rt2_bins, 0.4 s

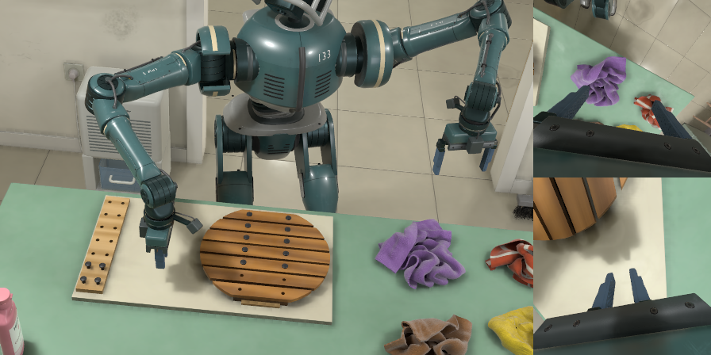R 495 -386 854, 1 1 -100, 97 -25 0, 27. L 437 338 1018, 0 0 -100, 0 100 0, 110. Base. Camera 1766 -457 2218, -73 18 -66, 18 98 6

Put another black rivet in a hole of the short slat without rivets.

0 116 55 127 128 128 128 193 128 128 128 128 128 128 0 128 128 128
